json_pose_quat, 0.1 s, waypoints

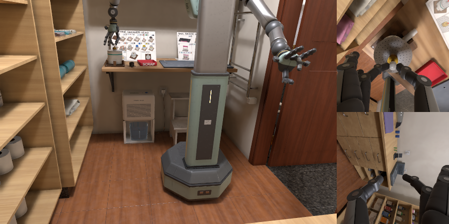R -694 -149 1045, -92 25 -30, -32 -6 95, 44, tips 0 -31 145, 23 102 129, 0 30 147, -23 102 129. L 477 631 1038, 0 0 -100, 72 -70 0, 13, tips 0 16 144, 23 -81 144, 0 -14 146, -23 -78 145. Base. Camera -1508 470 1220, 92 -14 -37, -14 -99 4
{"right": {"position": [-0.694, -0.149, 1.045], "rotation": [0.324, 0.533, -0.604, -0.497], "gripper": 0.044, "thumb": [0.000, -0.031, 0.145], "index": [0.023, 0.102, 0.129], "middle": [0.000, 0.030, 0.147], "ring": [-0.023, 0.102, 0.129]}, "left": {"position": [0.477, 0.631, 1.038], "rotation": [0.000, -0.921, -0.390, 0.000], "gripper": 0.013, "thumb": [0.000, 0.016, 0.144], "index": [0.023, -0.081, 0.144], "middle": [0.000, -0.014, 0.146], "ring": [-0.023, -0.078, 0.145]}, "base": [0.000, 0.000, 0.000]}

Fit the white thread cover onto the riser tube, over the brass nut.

{"right": {"position": [-0.695, -0.149, 1.045], "rotation": [0.322, 0.535, -0.605, -0.493], "gripper": 0.045, "thumb": [0.000, -0.032, 0.145], "index": [0.023, 0.102, 0.130], "middle": [0.000, 0.030, 0.146], "ring": [-0.023, 0.102, 0.130]}, "left": {"position": [0.477, 0.631, 1.027], "rotation": [-0.004, -0.921, -0.389, 0.002], "gripper": 0.000, "thumb": [0.000, 0.007, 0.141], "index": [0.023, -0.080, 0.144], "middle": [0.000, 0.000, 0.140]}, "base": [0.000, -0.001, 0.001]}
